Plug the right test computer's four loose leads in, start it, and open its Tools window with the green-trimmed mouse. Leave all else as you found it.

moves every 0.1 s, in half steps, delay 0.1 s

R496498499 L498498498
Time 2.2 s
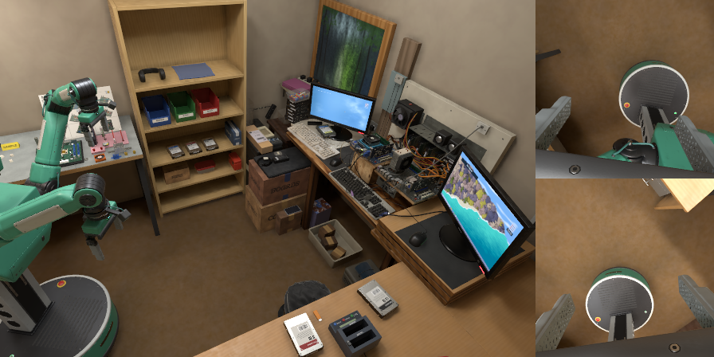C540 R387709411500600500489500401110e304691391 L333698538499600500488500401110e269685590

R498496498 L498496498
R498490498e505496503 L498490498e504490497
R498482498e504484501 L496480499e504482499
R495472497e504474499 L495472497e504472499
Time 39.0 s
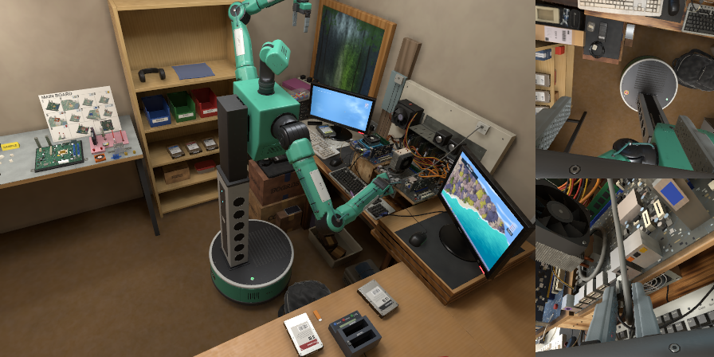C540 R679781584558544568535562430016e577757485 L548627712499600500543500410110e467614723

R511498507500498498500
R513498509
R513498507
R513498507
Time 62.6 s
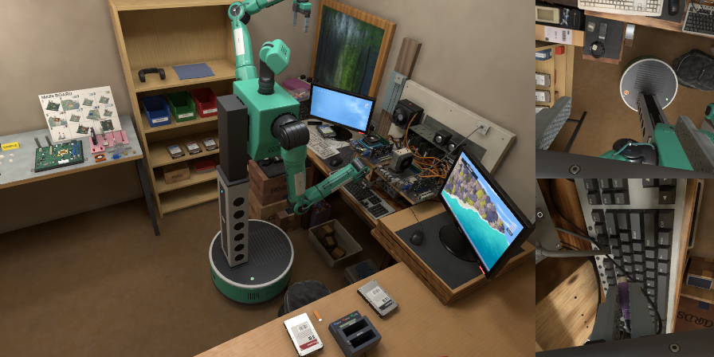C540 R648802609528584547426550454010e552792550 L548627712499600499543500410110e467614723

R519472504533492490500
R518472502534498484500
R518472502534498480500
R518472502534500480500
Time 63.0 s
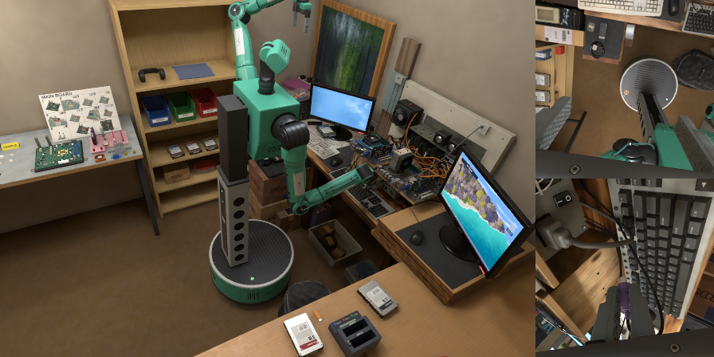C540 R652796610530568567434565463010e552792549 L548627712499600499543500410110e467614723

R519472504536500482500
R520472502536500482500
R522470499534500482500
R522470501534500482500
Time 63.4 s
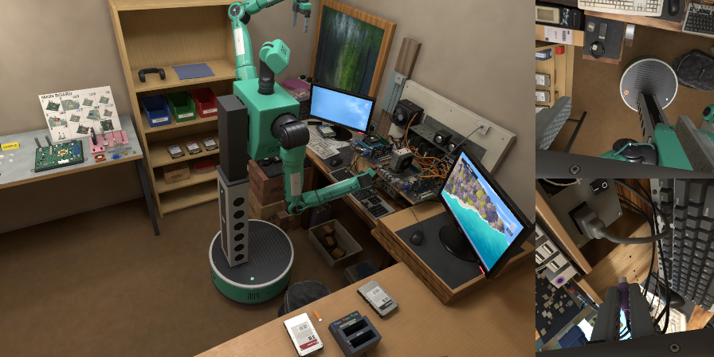C540 R656790611537544582444581482010e548792550 L548627713499600499543500410110e467614723

R520472502536500482500
R518474502536500480500
R514478502534500480500
R512482503532500478500e500498536
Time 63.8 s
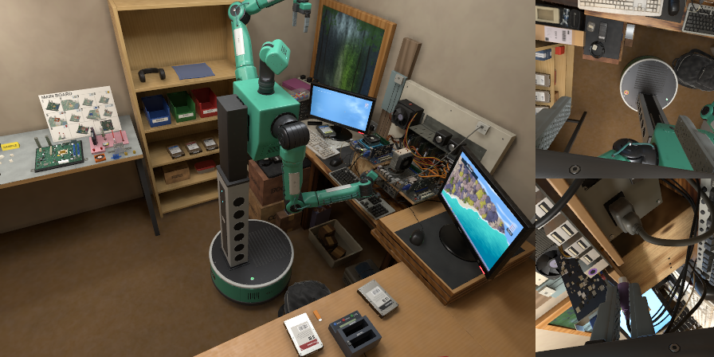C540 R661785612541516590456590504010e547792553 L548627712499600499543500410110e467614723

R512484503529502474500
R514486502527504473500
R514488502525504473500
R510490503521502475500
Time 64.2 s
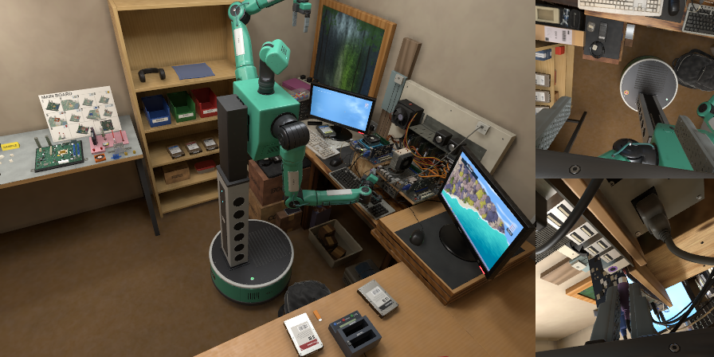C540 R664782612543489590473593524010e547792560 L548627713499600499543500410110e467614723

R506494503516502482500
R504496502
hold
R498498498500500500500
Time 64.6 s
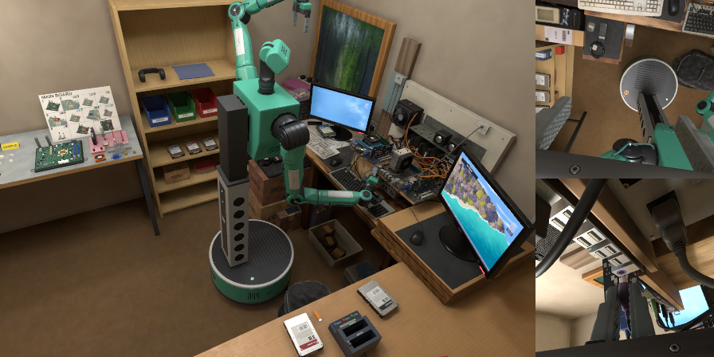C540 R665781613542476587484593533010e549791565 L548627713499600499543500410110e467614723

hold
R500498498
R502498498496498496500
R504498500493498493500
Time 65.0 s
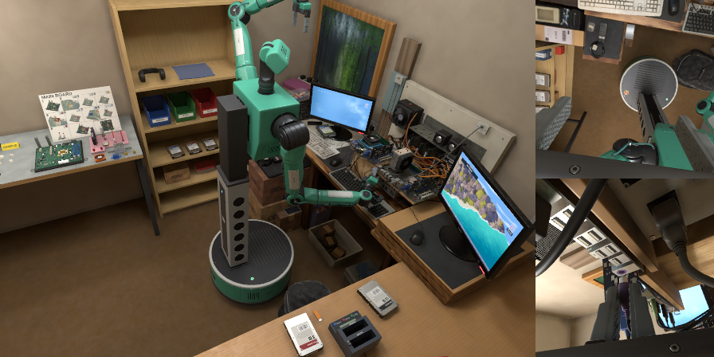C540 R665781613542476588484593533010e549791565 L548627713499600499543500410110e467614723

R508498501493498495500
R510498503496498496500
R513496505
R513498505
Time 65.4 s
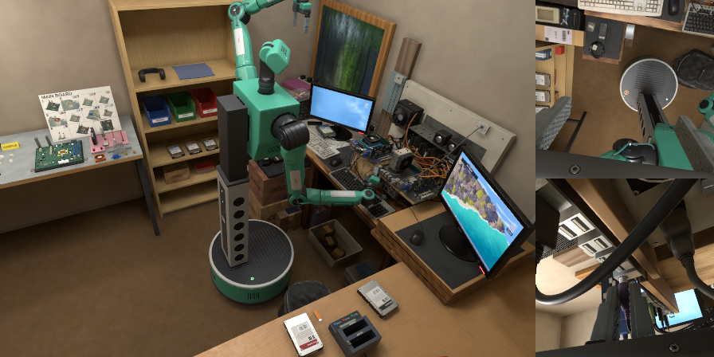C540 R667781614540479589487595529010e552791564 L548627713499600499543500410110e467614723

R513500505
R515498506
R521498508
R525498509
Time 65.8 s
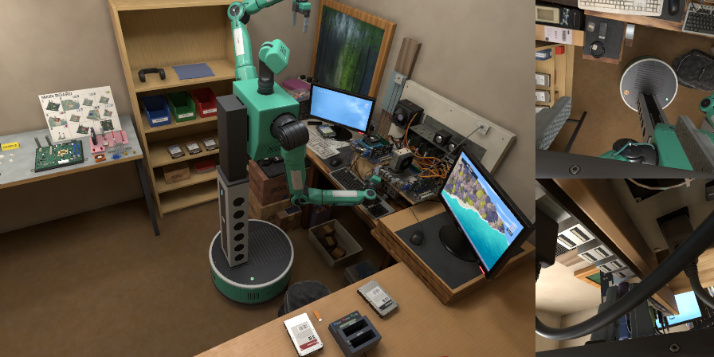C540 R669781615539479590486595528010e555790564 L548627712500600499543500410110e467614723

R527498511
R532498512
hold
hold
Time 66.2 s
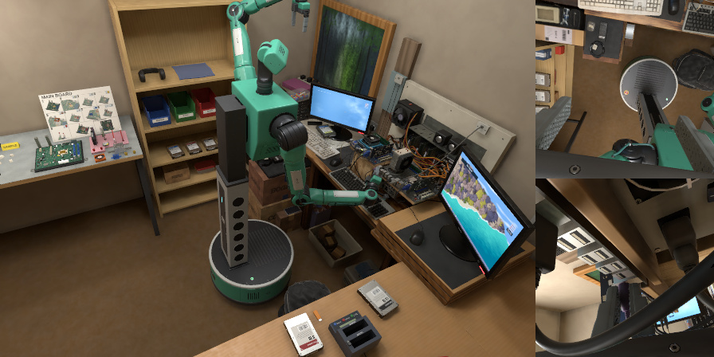C540 R669781615536478591486595528010e557790563 L547626712500600500543500410110e467614723

hold
R521498508
R513498505
R504498500
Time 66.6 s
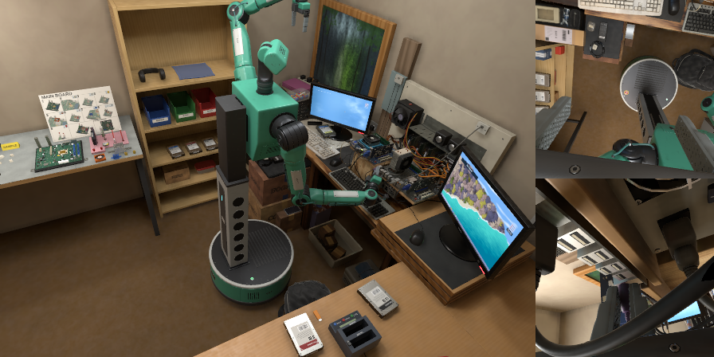C540 R669781615537478590486595528010e557790563 L547627712500600500543500410110e467614723

R496498496
R496498496
hold
hold
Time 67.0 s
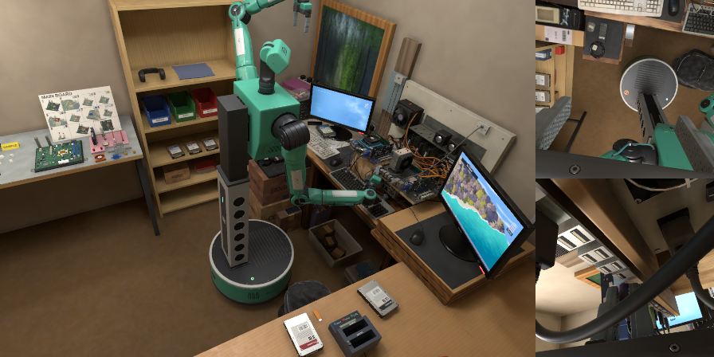C540 R669781615539479589486595529010e554790564 L549627713499600499543500410110e467614723

R496498496500502500512
hold
R494498497500500498500
hold
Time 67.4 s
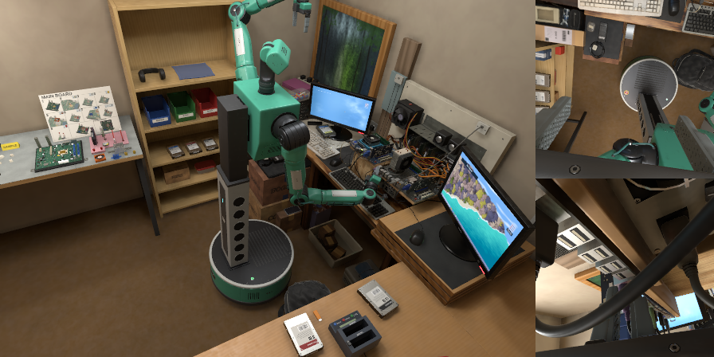C540 R669781615540479589486595529010e553790564 L549627713499600499543500410110e467614723

hold
R498498496
R497500492
R490504481
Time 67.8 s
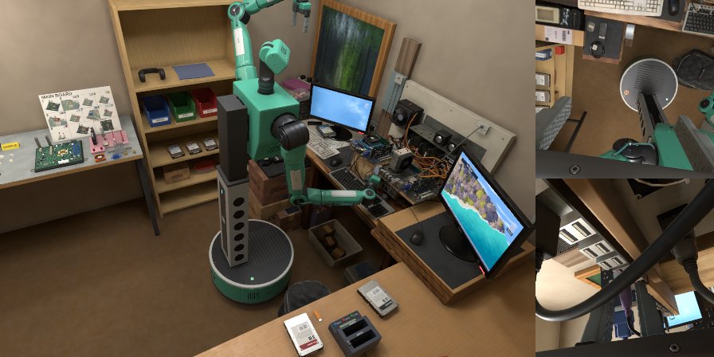C540 R668781614540479589487595528022e553791564 L548627712499600499543500410110e466614723

R478504464498500498500
R468500449495498494500
R465490442488494487500
R467480441480490480500
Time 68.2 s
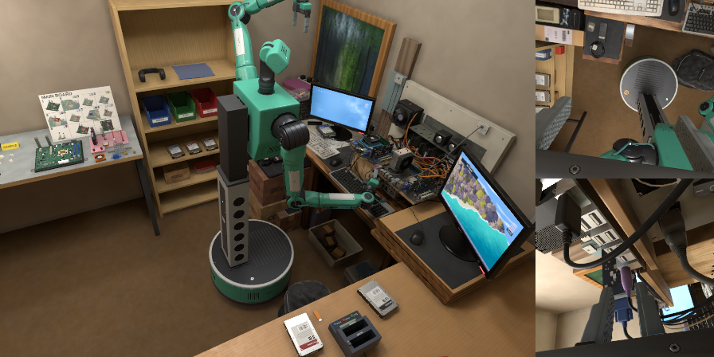C540 R663782607539480590489596526022e549792560 L548627713499600499543500410110e467614723

R471474441475490477500
R473474443473490475500
R477478444473488475500
R486480445473488473500e522494443
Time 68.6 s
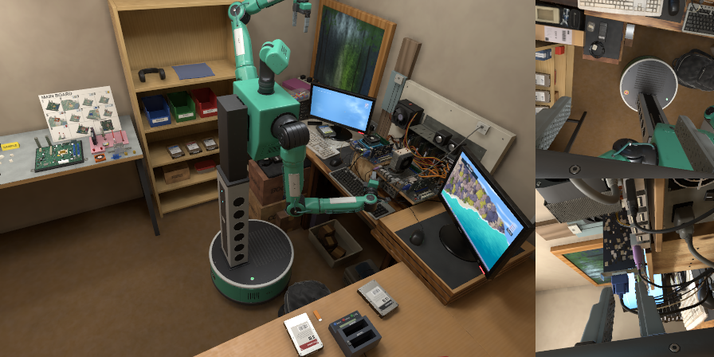C540 R657777594530492595505600507022e548792547 L548627712499600499543500410110e467614723

R494482446473488473500
R502484445473488475500
R510486445473488475500
R518490444473490475500
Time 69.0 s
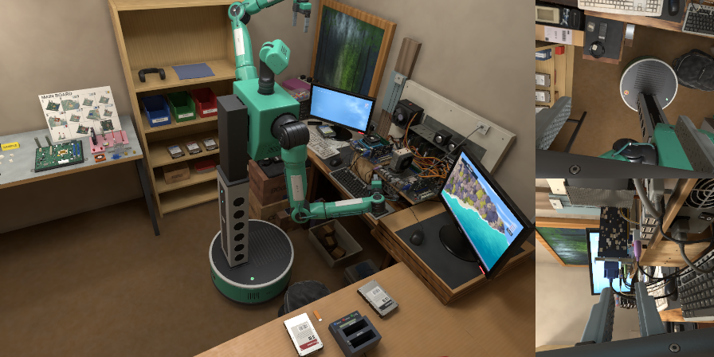C540 R657773583521507598524596488022e554790534 L548627712499600499543500410110e467614723

R524490445473490475500
R530492446473488473500
R534494446473488473500
R534496448473490475500
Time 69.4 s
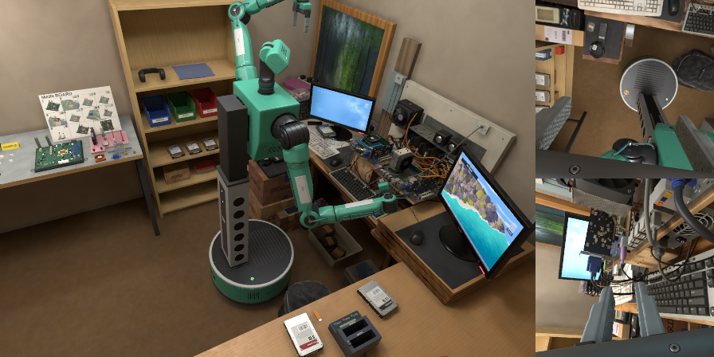C540 R663772571516523596544586472022e563785521 L548627712499600499543500410110e467614723

R534496448473490475500
R534496448471490475500
R534494448471490473500
R534496448473490475500
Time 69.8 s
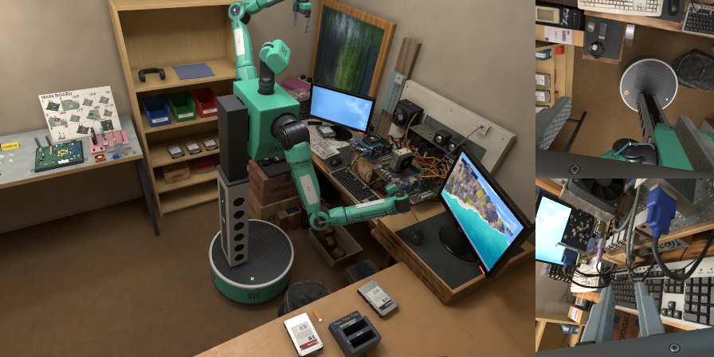C540 R671771560515540591561569460022e572778512 L549627712499600499543500410110e467614723

R539496451473488475500
R543498457473488475500
R547500468473490473478
R548506482471490473500
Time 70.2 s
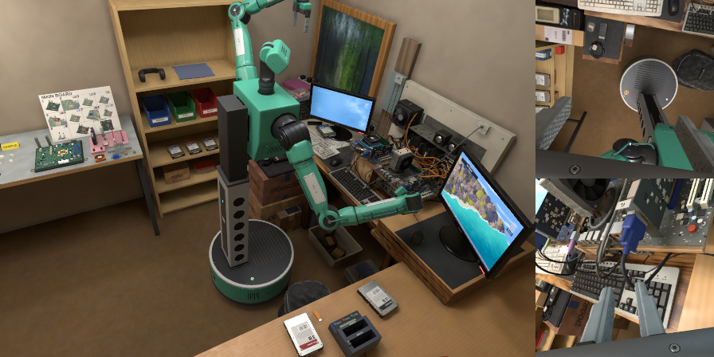C540 R680771550516554583575548455022e581770504 L549627712499600500543500410110e467614723

R550510496471490473500
R553512508473490475500
R559516519473490475500
R564520529471490473500
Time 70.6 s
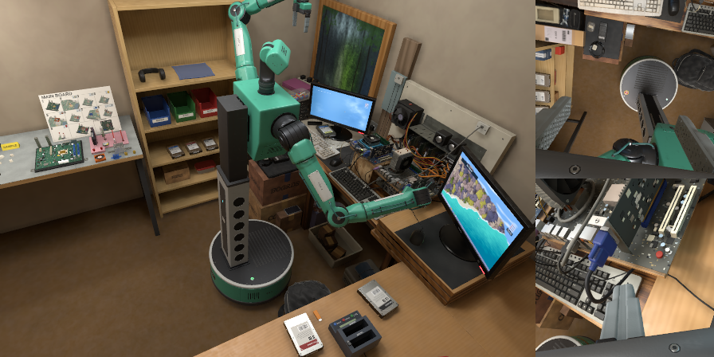C540 R691774550521566572586523454000e589764503 L549627712499600500543500410110e467614723

R560518529475492477500
R547512523482494482500
R528506515488496487500
R509502507
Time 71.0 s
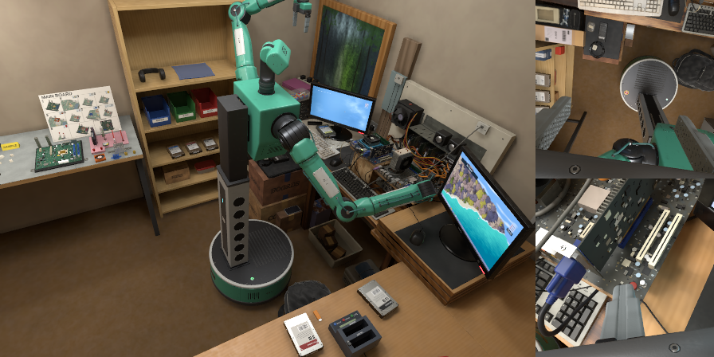C540 R703778555528574562590502457000e598760508 L549627712499600500543500410110e467614723

hold
hold
hold
hold
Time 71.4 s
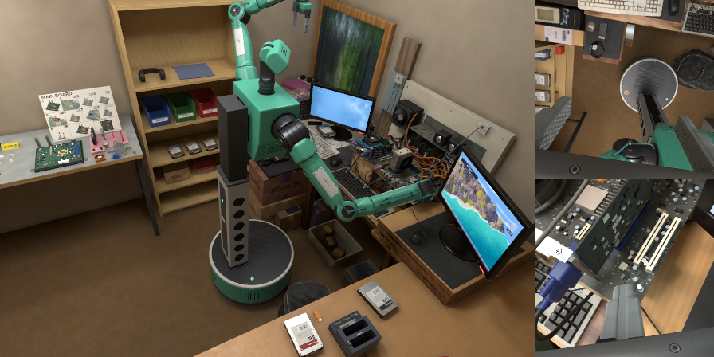C540 R704778556529574561591500457000e598760509 L548627712499600500543500410110e466614723

hold
R496496502
hold
hold
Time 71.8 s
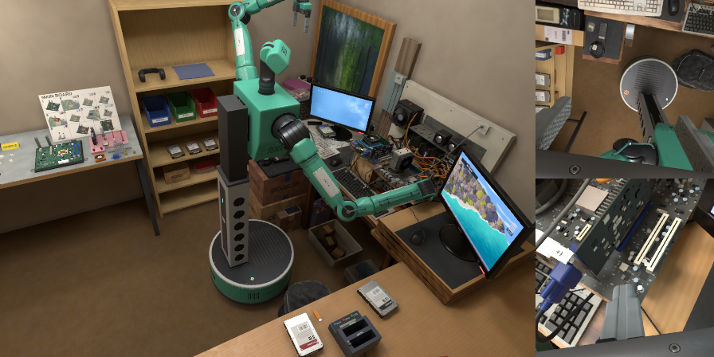C540 R704778556529574561590500457000e598760509 L549627712499600500543500410110e467614723

hold
R500502504
R505508507
R507512509498500500500
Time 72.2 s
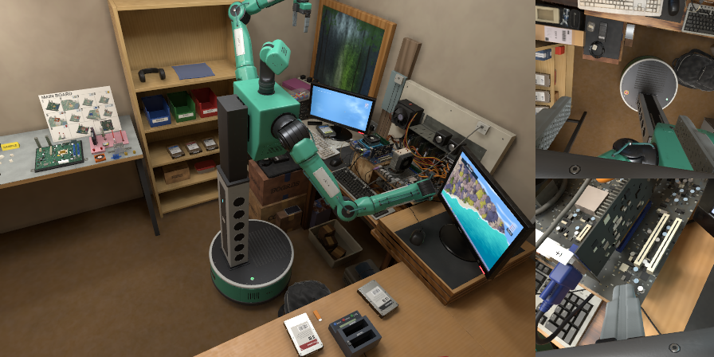C540 R704779557529574561590500457000e598760509 L548627712499600500543500410110e466614723

R509514511
R507516507
R502516502
R498512500
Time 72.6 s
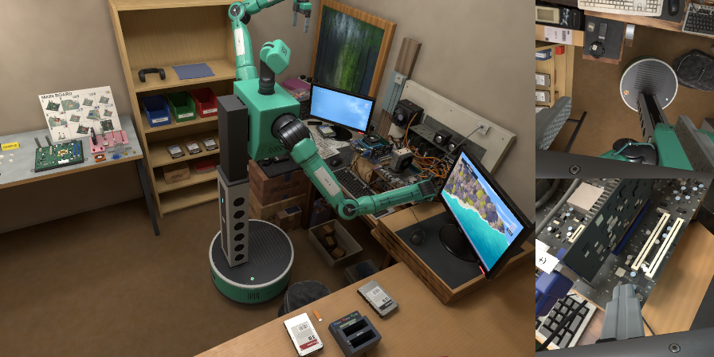C540 R706782559528574561591500457000e600760511 L549627712499600500543500410110e467614723

R496508500
hold
R496506498
R493494495
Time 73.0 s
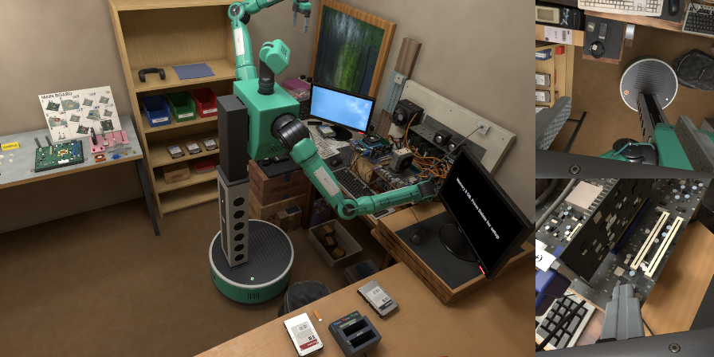C540 R706783559529574561590499457000e600760511 L548627712499600500543500410110e467614723

R491480489
R490468485
R492466485
R493476493
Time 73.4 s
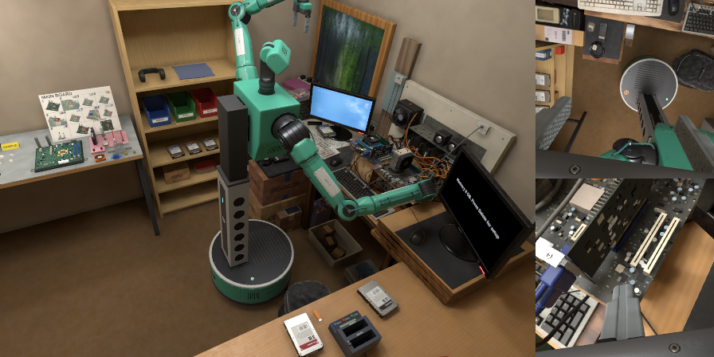C540 R705779556529574560590500457000e599760510 L549627712499600500543500410110e467614723

R496490498
hold
hold
R494500483498502502540e498502500
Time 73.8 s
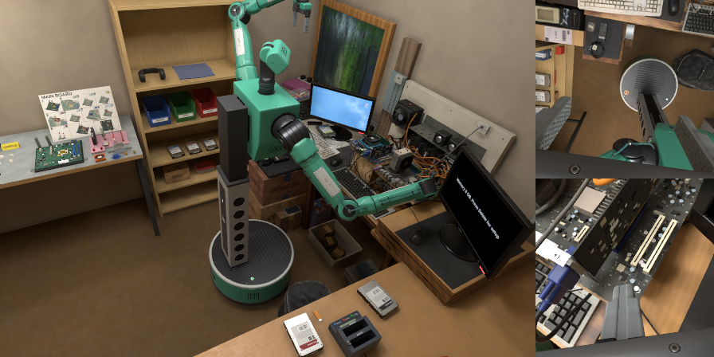C540 R705777556528574560590500457000e599759508 L549627712499600500543500410110e467614723

R487504461496504502540
R483508438494506503540
R479510420493506505540
R476512412493506505540
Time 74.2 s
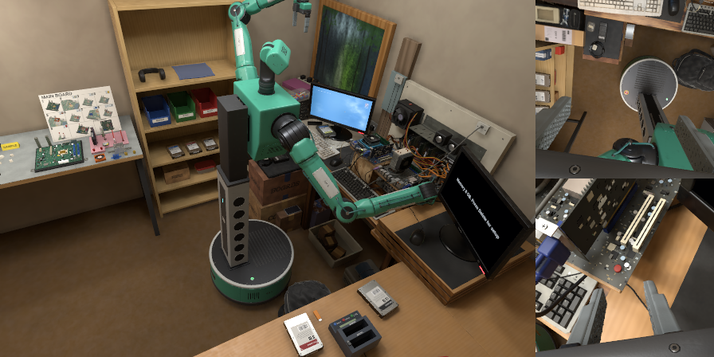C540 R702779546529577557589500454051e597759505 L549627712499600499543500410110e466614723

R476514412493506505524
R478514412493508505500
R478512412491508505500
R478512412491506505500
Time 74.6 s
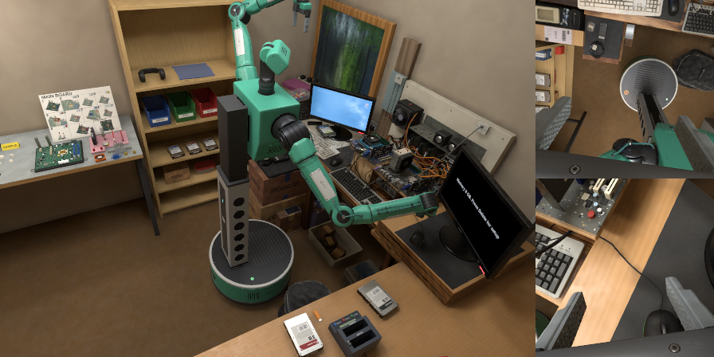C540 R698782527529581551586501450085e591757496 L549627712499600500543500410110e467614723

R476512412493506505500
R476514412493508505500
R476512416493508505500
R482508432492506503500
